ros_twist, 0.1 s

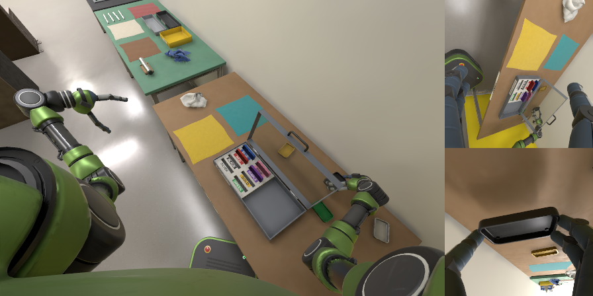R 548 -489 912, 40 29 -87, -59 81 0, 91, tips 0 -55 145, 12 56 146, -12 50 147. L 525 552 1207, 31 -45 -84, 78 -39 49, 126, tips 0 75 145, 12 -74 147, -12 -74 147. Base. Camera 102 14 1774, 52 10 -85, 19 -98 0

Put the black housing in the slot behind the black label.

right_twist: {linear: {x: -0.109, y: -0.047, z: 0.153}, angular: {x: -0.52, y: 0.17, z: 0.08}}
right_gripper: {position: 0.076}
right_thumb: {thumb_x: 0.000, thumb_y: 0.000, thumb_z: 0.000}
right_index: {index_x: 0.000, index_y: 0.000, index_z: 0.000}
right_middle: {middle_x: 0.000, middle_y: 0.000, middle_z: 0.000}
left_twist: {linear: {x: 0.000, y: 0.000, z: 0.000}, angular: {x: 0.00, y: 0.00, z: 0.00}}
left_gripper: {position: 0.126}
left_thumb: {thumb_x: 0.000, thumb_y: 0.000, thumb_z: 0.000}
left_index: {index_x: 0.000, index_y: 0.000, index_z: 0.000}
left_middle: {middle_x: 0.000, middle_y: 0.000, middle_z: 0.000}
cmd_vel: {linear: {x: 0.000, y: 0.000}, angular: {z: 0.00}}
